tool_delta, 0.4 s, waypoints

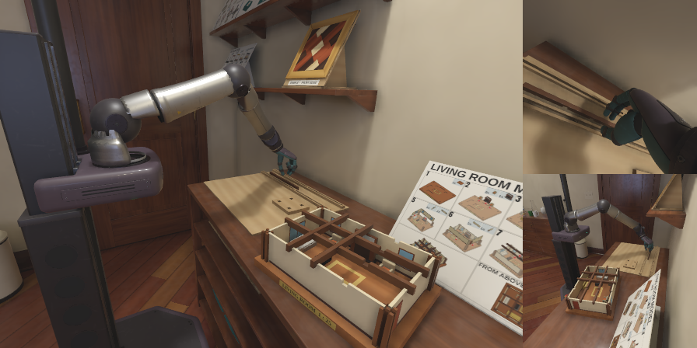R 126 383 1159, 2 100 0, 93 -2 36, 17, tips 15 31 125, 24 63 125, 6 63 126, -10 40 66, -22 39 60. Base. Camera 460, 1 32 95, 100 -2 0

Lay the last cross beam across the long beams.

R551513518502501486499t500501499i500500500m500500500r500500500l500500500 B500500500
